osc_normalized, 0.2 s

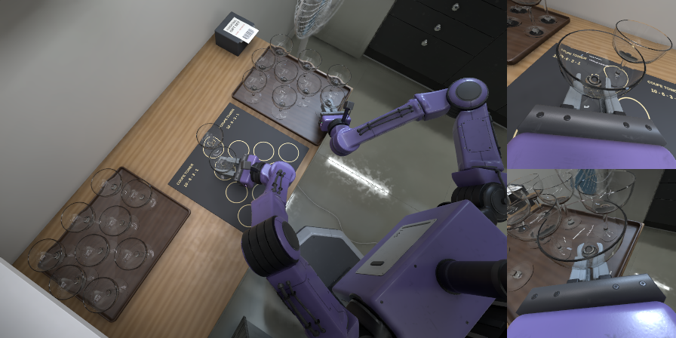R 572 -272 37, 74 -51 -43, -57 -82 0, 12. L 619 175 38, 77 48 -42, 53 -85 0, 32. Base. Camera 353 324 910, 21 -24 -95, -63 -77 6

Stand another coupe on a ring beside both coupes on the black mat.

[-0.003, -0.001, -0.001, 0.000, 0.000, 0.000, 1.00, 0.000, 0.000, 0.000, 0.000, 0.000, 0.000, 0.24, 0.000, 0.000, 0.000]
